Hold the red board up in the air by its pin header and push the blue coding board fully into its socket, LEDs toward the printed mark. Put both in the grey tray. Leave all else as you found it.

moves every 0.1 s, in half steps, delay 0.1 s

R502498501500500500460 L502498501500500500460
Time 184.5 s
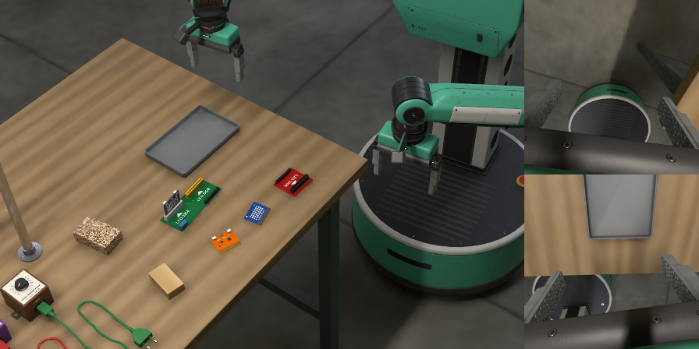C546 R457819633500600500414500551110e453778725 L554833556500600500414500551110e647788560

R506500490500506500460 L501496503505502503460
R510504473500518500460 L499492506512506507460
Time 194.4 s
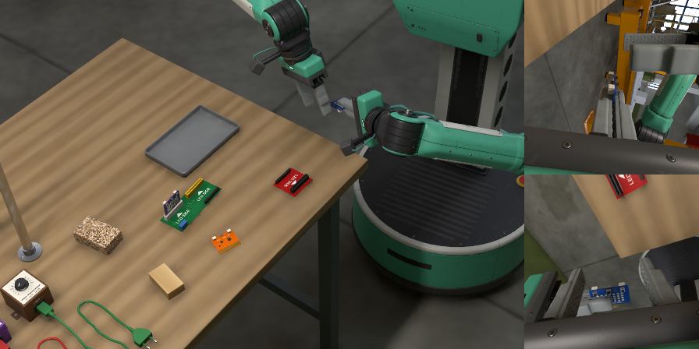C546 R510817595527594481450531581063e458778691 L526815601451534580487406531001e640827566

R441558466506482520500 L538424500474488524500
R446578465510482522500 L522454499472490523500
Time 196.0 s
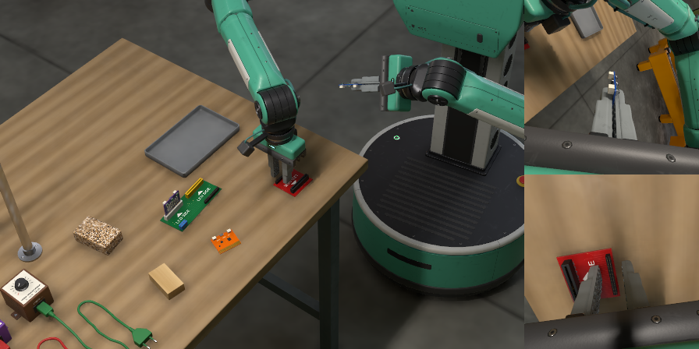C546 R490858585500600501423500564024e465790673 L531803599427543553508429570001e656818562

hold
R501502503500500500476
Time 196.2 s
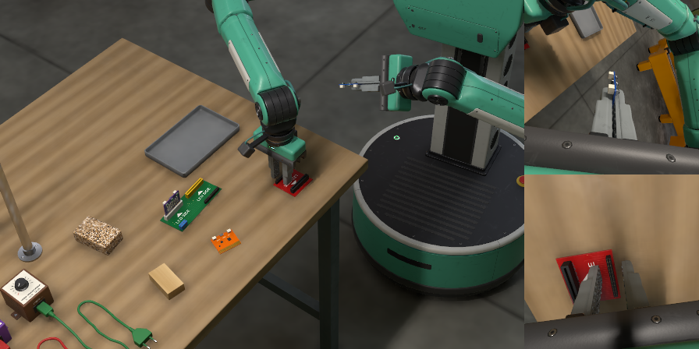C546 R490858585500600500423500564024e465790673 L531803599427543553508429570001e656818562

hold
hold
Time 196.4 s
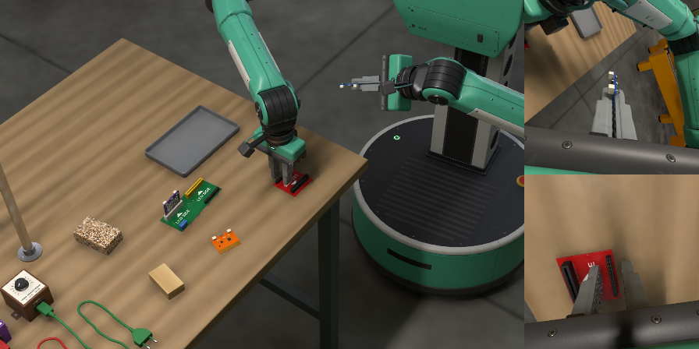C546 R490858585500600500423500564012e465790673 L531803599427543553508429570001e656818562

hold
hold
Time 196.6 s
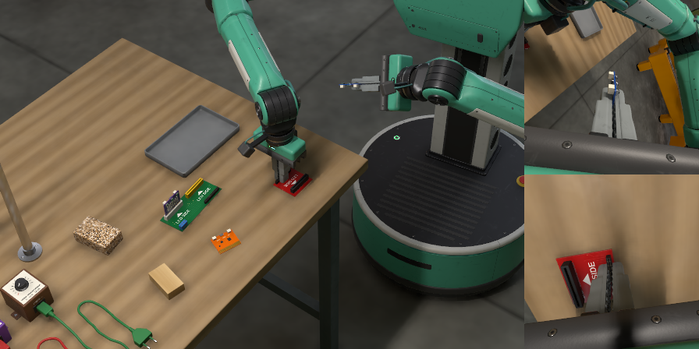C546 R490858585500600500423500564004e465790673 L531803599427543553508429570001e656818562

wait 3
R502482501
R502462501500502500500
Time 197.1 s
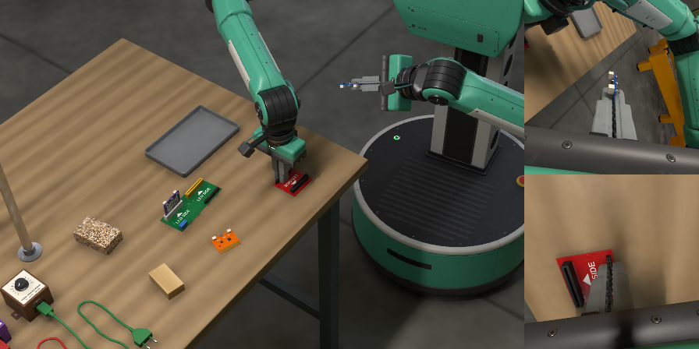C546 R490858585500600500423500564004e465790673 L531803599427543553508429570001e656818562

R503452502499510494500
R505454503500518488500
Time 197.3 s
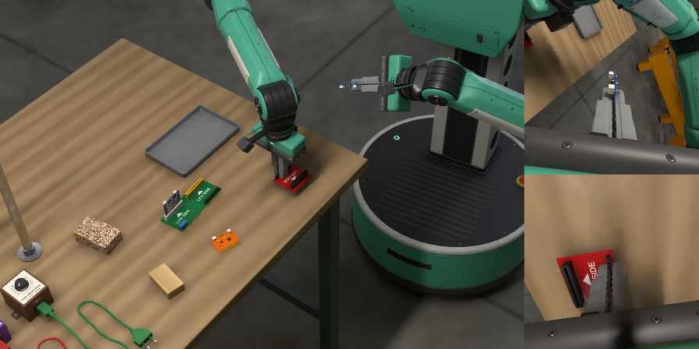C546 R490853585500600500424500565004e465789674 L531803599427543553508429570001e656818562

R506454506502526485500
R509452508502530482500
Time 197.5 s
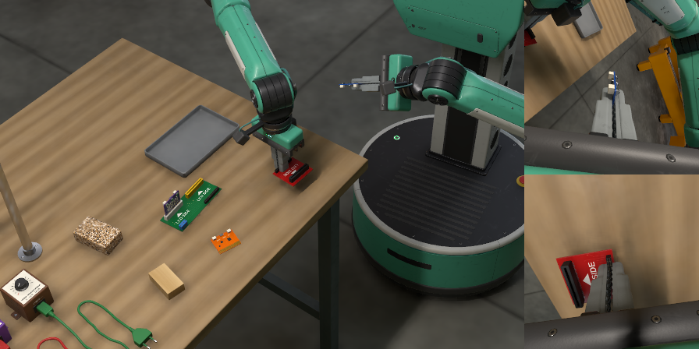C546 R491847585507600500432505573004e464787675 L531803599427543553508429570001e656818562

R515452514503530480500
R521456522504530482500e493488515 L501498503497500501500
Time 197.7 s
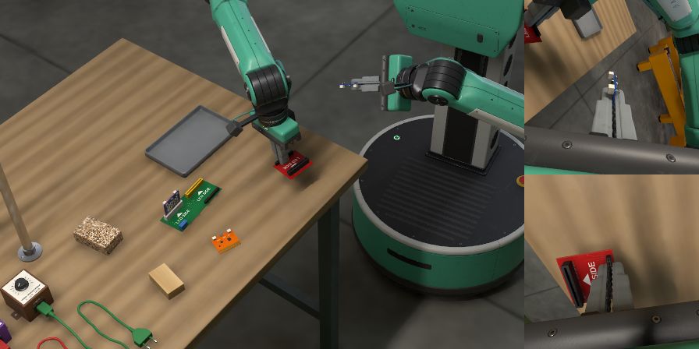C546 R492844586513599500439508579004e463787676 L531803599427543553508429570001e656818562

R524462529506530483500 L497502501491498504500
R529468534507530481500 L491506499483496508500
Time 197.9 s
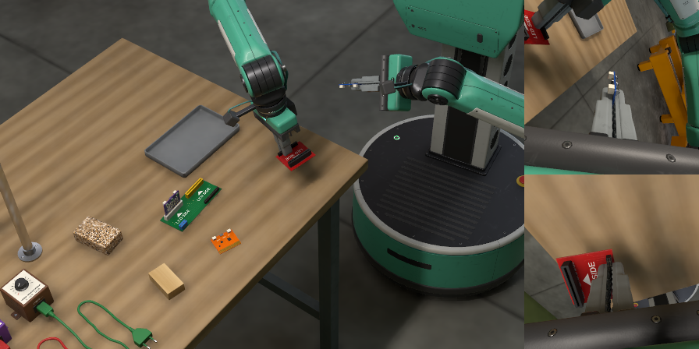C546 R494839589519598500450510586004e462785679 L531803599427544552508430571001e656818561

R532472536509530482500 L485508498477494511500
R533476539509530482500 L482512496471492513500
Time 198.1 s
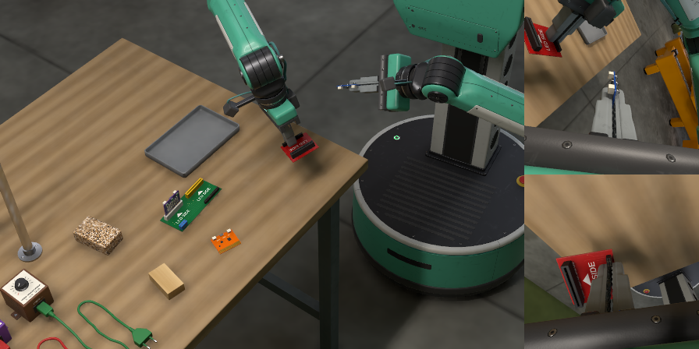C546 R497836593526596500461511591004e461785682 L530804599424545547509436576001e656817561

R533480539510528480500 L482512496469492512500
R533480539510528480500 L480510495469494512500
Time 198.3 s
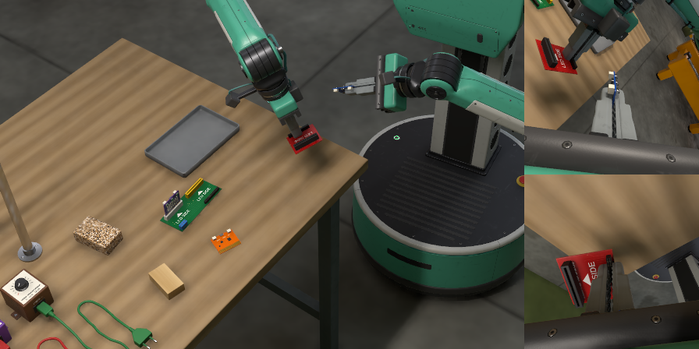C546 R501834597533594499472510596004e459785686 L527806598420546539509445583001e656817561

R533480539511528481500 L479510496468494511500
R532480540513528482500 L482512496469492509500
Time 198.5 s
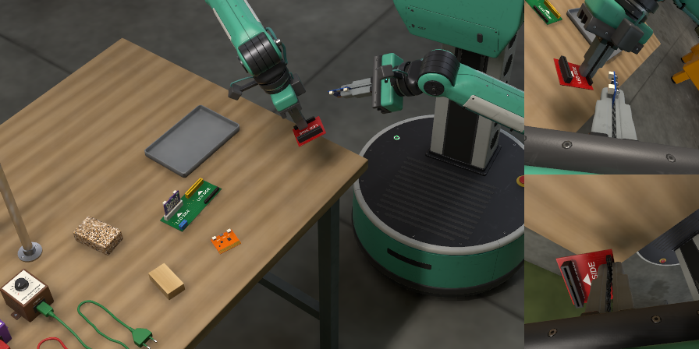C546 R505831602541591499486507599004e457786692 L524807598417547530509459591001e655815561

R527484533512524484500e493500524 L482510496469492509500
R521488522511518486500e495502516 L480510497467494508500
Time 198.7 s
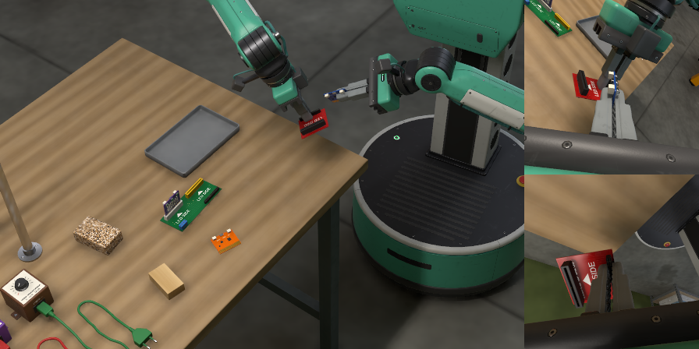C546 R507830605545589499494504600004e456786693 L523808597415547524508467594001e654814561

R513492513505510491500e498502508 L482510496466494505500
L482510496469492505500
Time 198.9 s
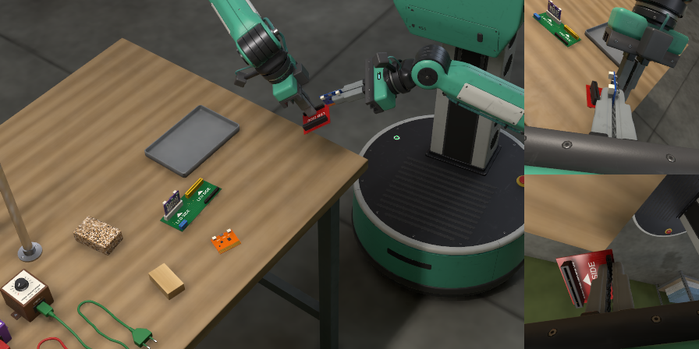C546 R509829607550587499500500600004e456786696 L520810597413547516507480598001e652813561

L483508497472494504500
R502498501500500500500 L482508498477496503500
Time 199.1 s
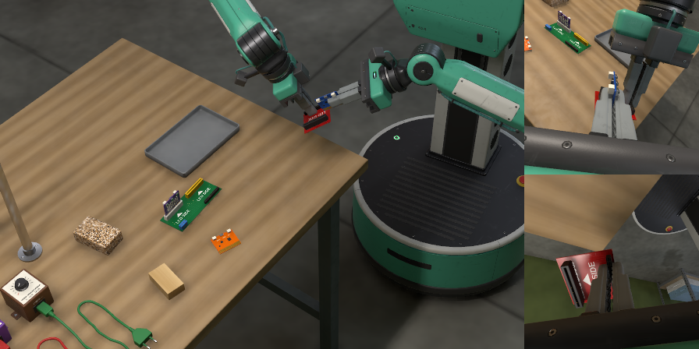C546 R510829607550587499501501600004e456786697 L517811596412547507504494600001e649812561

L465518500486496501500
L451526500
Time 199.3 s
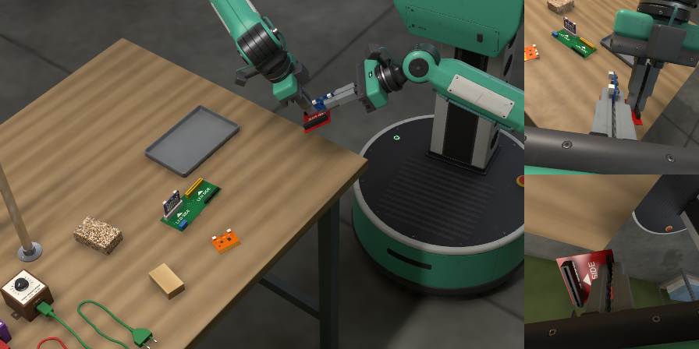C546 R510829607550587499501500600004e455786697 L515812596412547503503499600001e648812561

L451526503
L464520501
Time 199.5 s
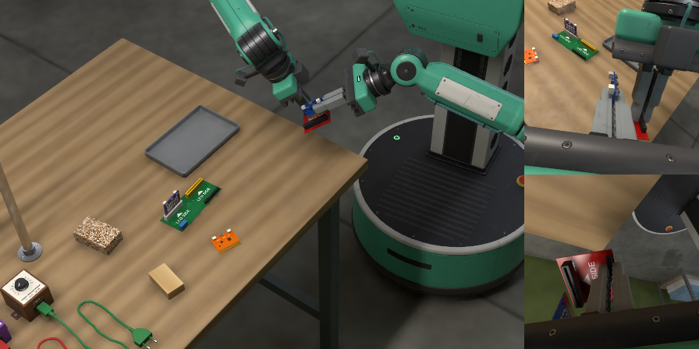C546 R509829607550587499501500600004e456786697 L509816596412548502502500600001e642813562

L483508501
hold
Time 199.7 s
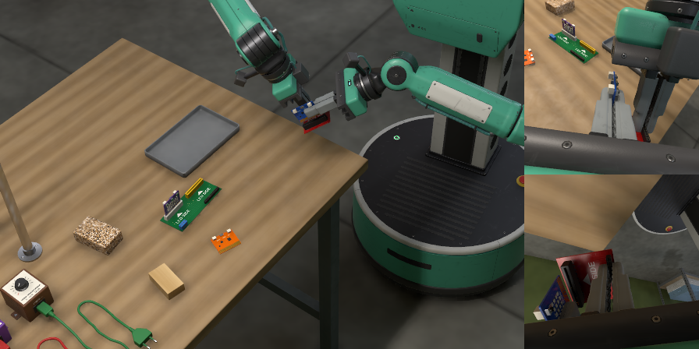C546 R509829607550587499501500600004e455786697 L505818596412548502502500600001e639814563

L503498502
hold
L503500502
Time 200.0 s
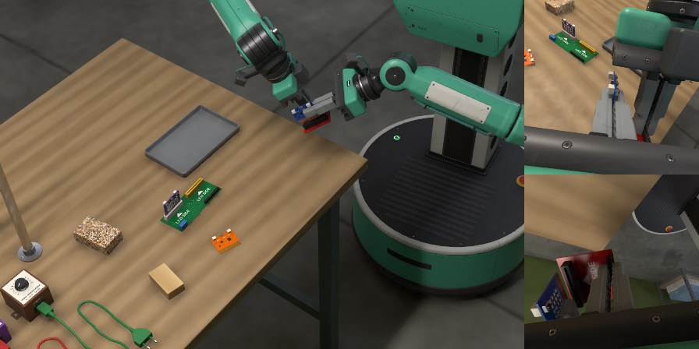C546 R509829607550587499501500600004e455786697 L505818596412547502502500600001e638815563

L507502504498500492500
L510506506497500482500
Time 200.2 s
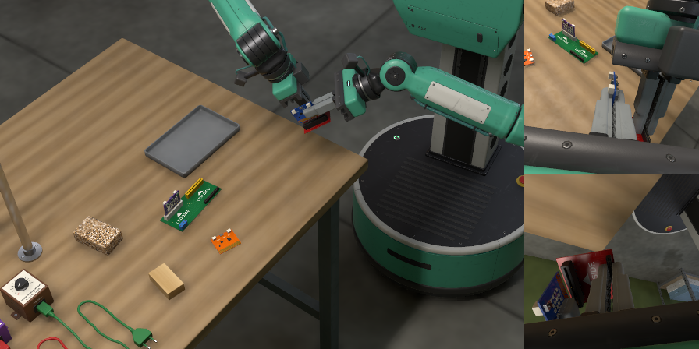C546 R509829607550587499501500600004e455786697 L505818596412548502502500600001e638815563

L510506506497500486500
R502498501 L507506504499500494500
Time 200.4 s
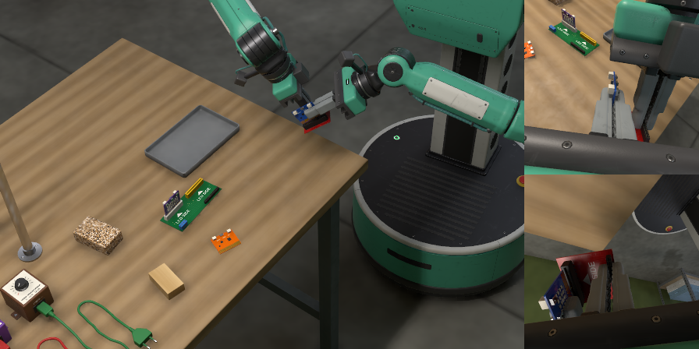C546 R509829607550587499501500600004e455786697 L506819597416554501502501600001e637811563

L504504500
L502504501
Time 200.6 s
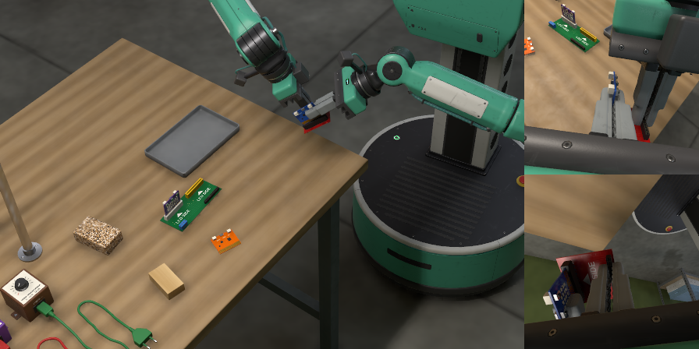C546 R509829607550587499501500600004e455786697 L506820597417555501502501600001e637811563

L504504500502500508500
L507504500504498517500
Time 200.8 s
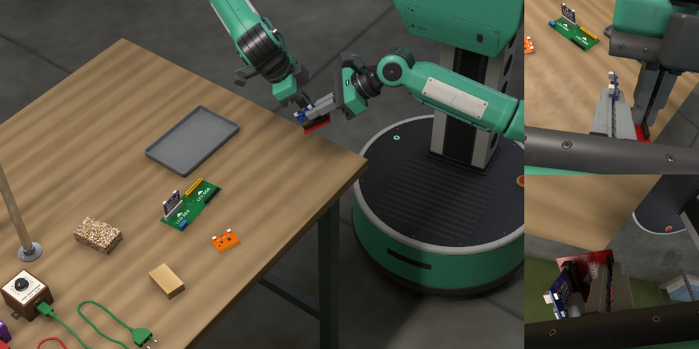C546 R509829607550587499501500600004e456786696 L506820597416555501502501600001e637811563

L510504499506496518500
L508504498506496513500
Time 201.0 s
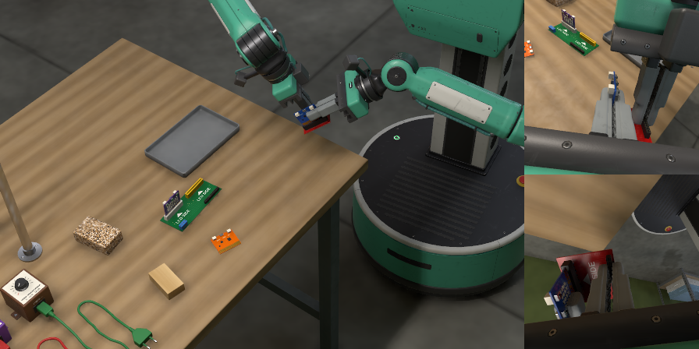C546 R509829607550587500501500600004e456786696 L507821597412547501501499600001e640817563

L504504500505498496500
L502504501502498482500
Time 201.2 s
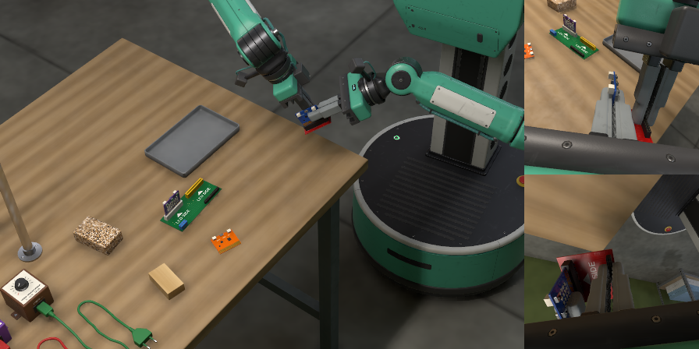C546 R510829607550587500501500600004e456786696 L508821596411546501500497600001e641818563

L502502501501498494500
L506502501501500510500
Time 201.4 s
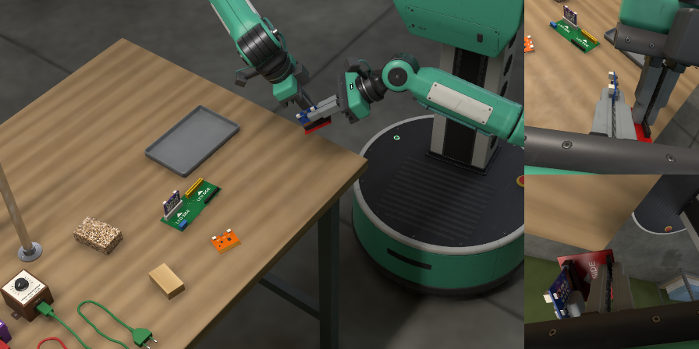C546 R509829607550587500501500600004e456786696 L507821597414551501499497600001e639815563

L507502500501500510500
hold
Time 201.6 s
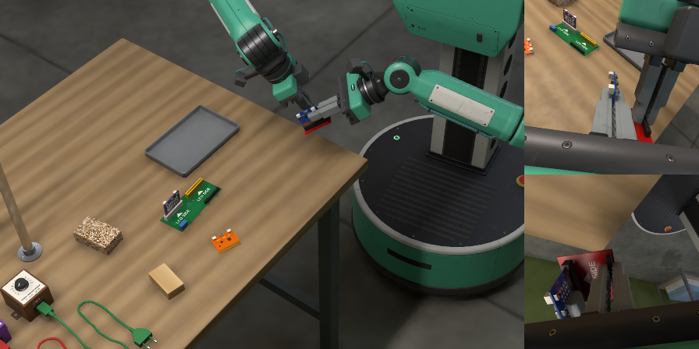C546 R510829607550587500501500600004e456786696 L508821596412547501500497600001e640817563

hold
hold
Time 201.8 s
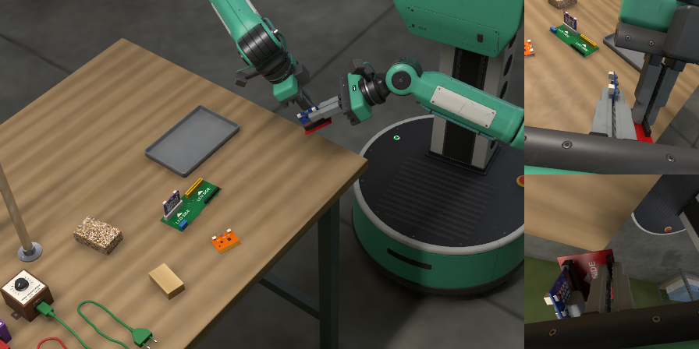C546 R510829607550587500501500600004e456786696 L508821596411546501500496600001e641818563

L502498501497502498500
L499496502493504496513
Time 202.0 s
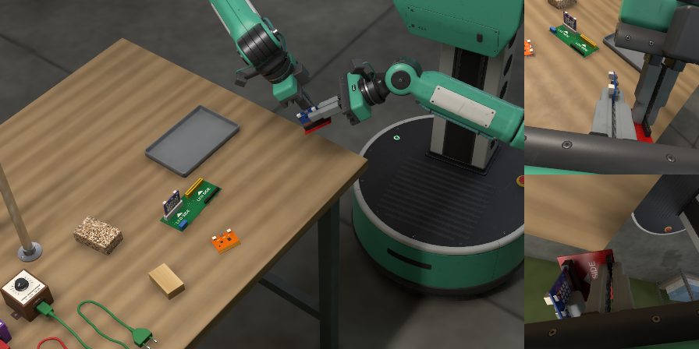C546 R509829607550587500501500600004e456786696 L508821597411546501500497600001e641818563

hold
hold
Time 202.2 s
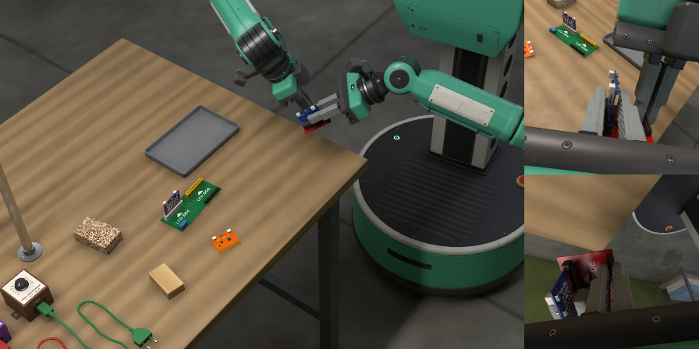C546 R509829607550587499501501600004e456786696 L507821597412548501501499600014e640816563

L503496502498500499500
L506494501
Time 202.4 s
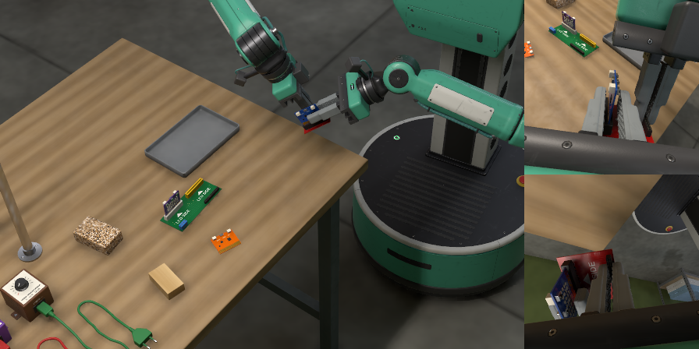C546 R509829607550587499501501600004e455786697 L507821597412548501501499600014e640816563

L521488501
L538478500
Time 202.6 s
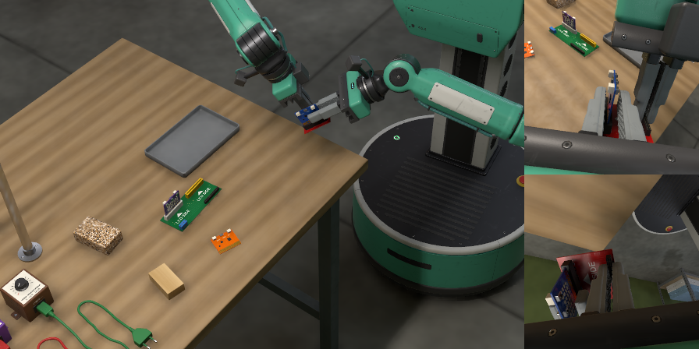C546 R509829607550587499501501600004e455786697 L509820597413549501501500600014e641815563

L547474500
L544476501506498501540
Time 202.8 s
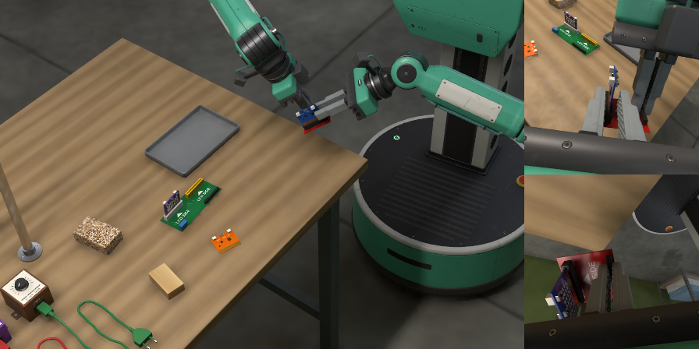C546 R509829607550587499501500600004e455786697 L514817597413548501501500600014e645814562

L526484500538480500540
L509494501573460500540
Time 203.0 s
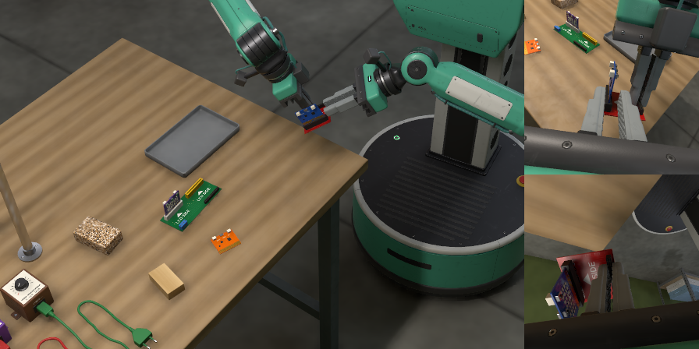C546 R509829607550587499501501600004e455786697 L517815596412548501498494600027e647814561

L501500503587452499535
L501500503590450499500
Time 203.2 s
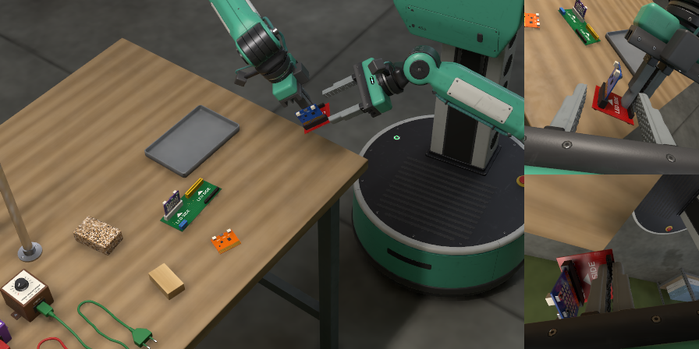C546 R509829607550587499501500600004e455786697 L517816597412548502482464591066e647818562

L502498501590450499500
L502498501589450500500
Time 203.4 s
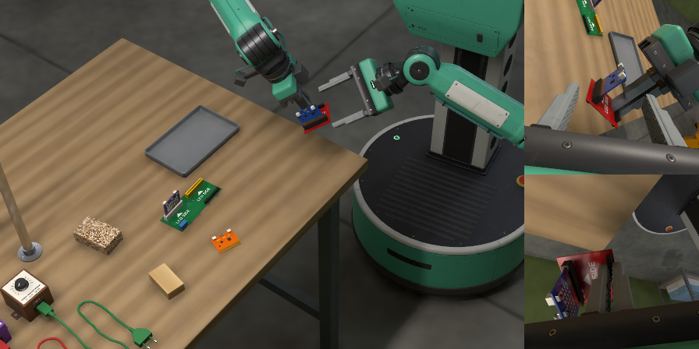C546 R509829607550587499501500600004e455786697 L517816596412548502466436569072e645825564

L502498501589450500500
L502498504583454499500
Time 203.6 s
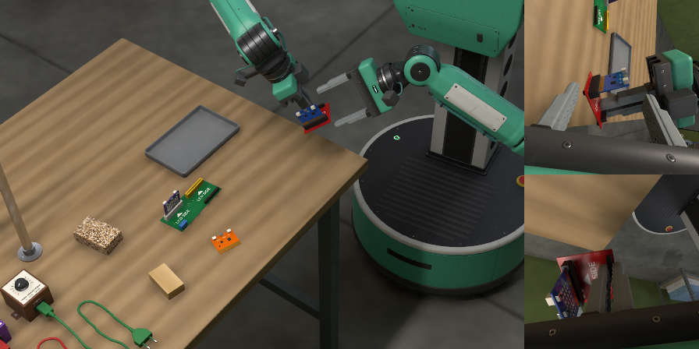C546 R509829607550587499501500600004e455786697 L517816596412548501456418536072e643832567

L502498501550470498500
L502498501517490499500
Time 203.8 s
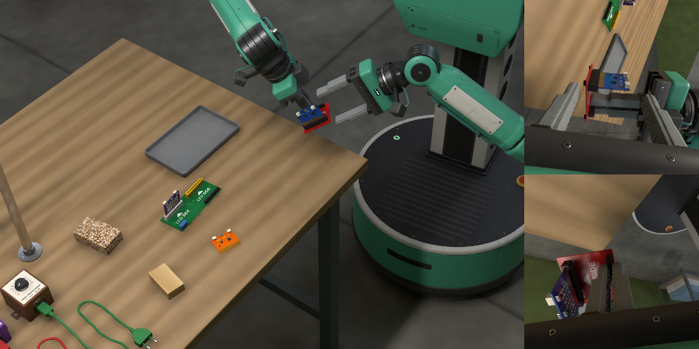C546 R509829607550587499501500600004e455786697 L517815597412548501452412504072e640838570

hold
hold
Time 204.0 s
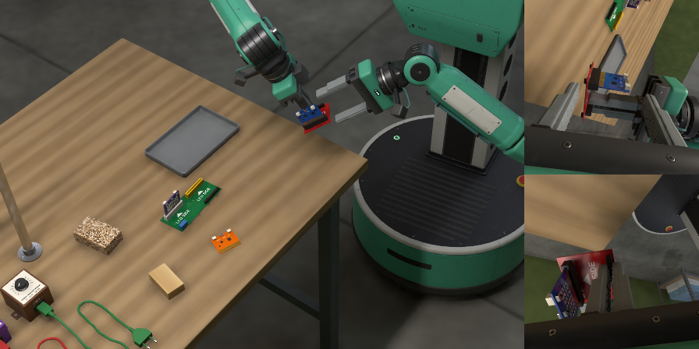C546 R509829607550587499501500600004e455786697 L517815596413548501452412500072e640839571

L497508498500498500500
L484520495501496498500
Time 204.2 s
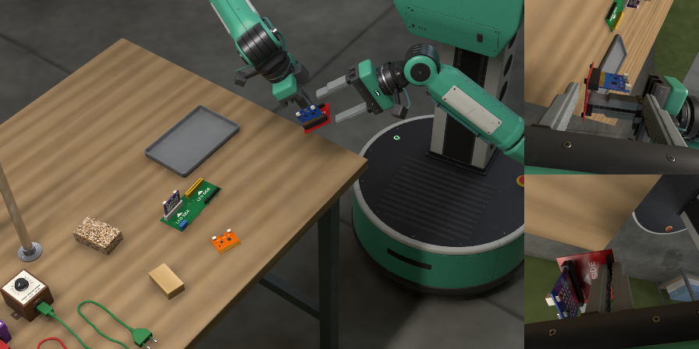C546 R509829607550587499501500600004e455786697 L516816596413548501452413500072e639839571

L460532497
L439538500
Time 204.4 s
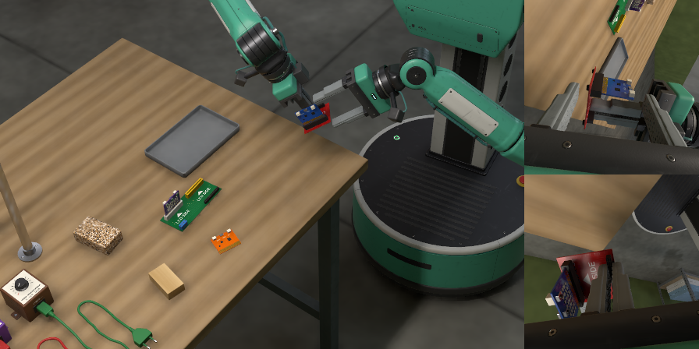C546 R509829607550587499501500600004e455786697 L514819596413549500451413499072e639840572

L439536500
L452528501500500500460
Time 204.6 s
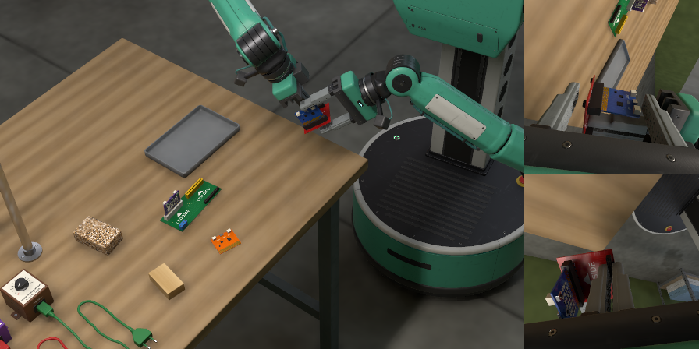C546 R509829607550587499501500600004e455786697 L506823596413549500451413499072e634841573

L478514501500500500460
L497504501500500500466
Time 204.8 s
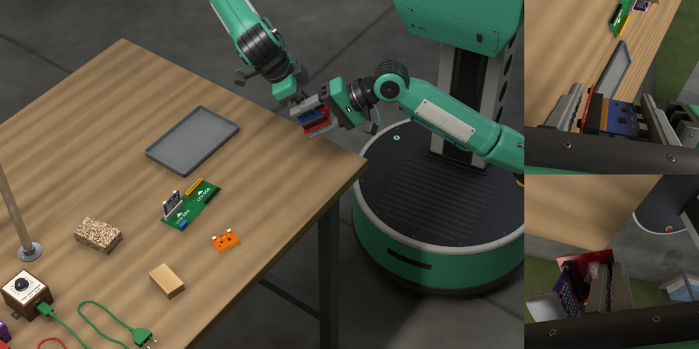C546 R509829607550587499501500600004e456786696 L501826596413549500451413499057e630842575

hold
hold
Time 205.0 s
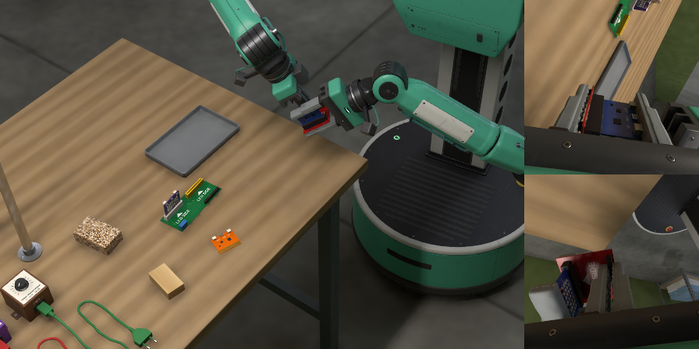C546 R509829607550587499501500600004e455786697 L502826596413549501451413499051e630842575

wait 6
L502500501499500502517
hold
